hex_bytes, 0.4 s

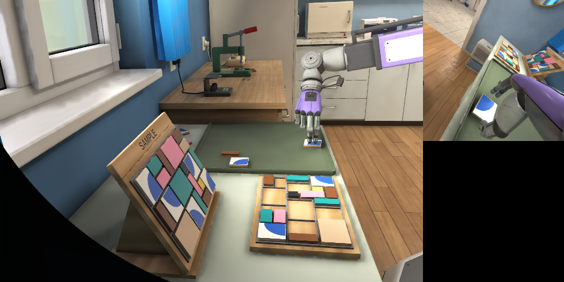R 299 387 1111, 0 100 0, -30 0 -96, 61, tips 15 10 122, 24 85 123, 7 86 123, -8 31 78, -18 32 70. Base. Camera 1205, -1 33 94, 100 4 0

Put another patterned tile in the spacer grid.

8048108CE80180681C58A800800800800800800800800800800800800800800800800800800
